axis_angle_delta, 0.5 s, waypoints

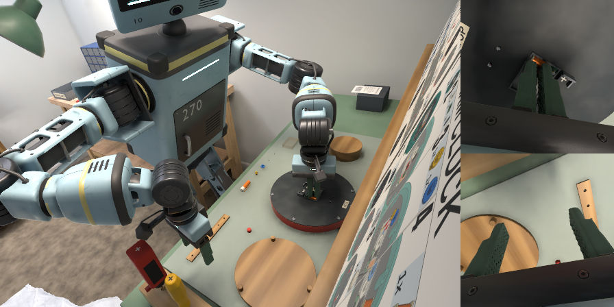R 356 -372 129, -1 0 -100, -99 15 1, 70. L 496 -27 66, 0 -1 -100, -94 -33 0, 5. Base. Camera 722 -583 651, -56 60 -57, 80 58 -18

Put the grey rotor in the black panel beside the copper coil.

left position: 0.0 0.0 -0.3; rotation: 0.00 -0.02 -1.00 0.5; gripper: 1.1
base: 0.0 0.0 0.0
